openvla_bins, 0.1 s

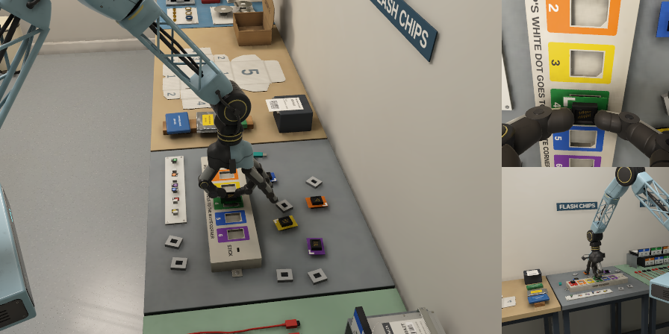R -52 73 1254, -1 80 60, 99 -7 11, 22, tips 0 -25 158, 30 106 171, 0 20 160, -30 109 169. Camera 899, 1 -78 -62

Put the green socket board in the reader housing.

128 129 129 128 128 128 37 128 126 128 128 129 128 128 130 128 128 128 128
